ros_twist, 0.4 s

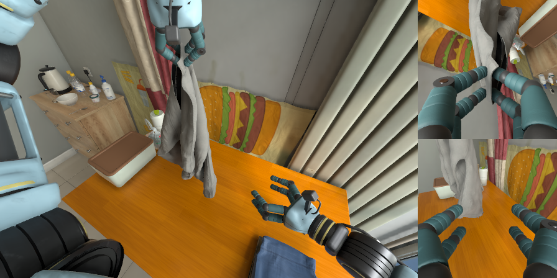R 415 -16 323, 47 84 -27, 87 -49 1, 66, tips 19 -41 131, 19 41 131, -19 41 131, -19 -41 131. L 448 245 653, 46 24 -85, -46 89 0, 0, tips 18 10 129, 19 -6 128, -19 -8 129, -19 8 129. Base. Head 25 42. Camera 129 35 746, 67 31 -67, 42 -91 0

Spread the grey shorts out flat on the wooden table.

right_twist: {linear: {x: -0.035, y: -0.002, z: -0.020}, angular: {x: 0.09, y: -0.06, z: -0.28}}
right_gripper: {position: 0.065}
right_thumb: {thumb_x: 0.000, thumb_y: 0.000, thumb_z: 0.000}
right_index: {index_x: 0.000, index_y: 0.000, index_z: 0.000}
right_middle: {middle_x: 0.000, middle_y: 0.000, middle_z: 0.000}
right_ring: {ring_x: 0.000, ring_y: 0.000, ring_z: 0.000}
left_twist: {linear: {x: 0.072, y: -0.049, z: 0.004}, angular: {x: 0.04, y: -0.04, z: 0.20}}
left_gripper: {position: 0.000}
left_thumb: {thumb_x: 0.000, thumb_y: 0.000, thumb_z: 0.000}
left_index: {index_x: 0.000, index_y: 0.000, index_z: 0.000}
left_middle: {middle_x: 0.000, middle_y: 0.000, middle_z: 0.000}
left_ring: {ring_x: 0.000, ring_y: 0.000, ring_z: 0.000}
cmd_vel: {linear: {x: 0.000, y: 0.000}, angular: {z: 0.000}}
head: {pan: 0.00, tilt: 0.00}
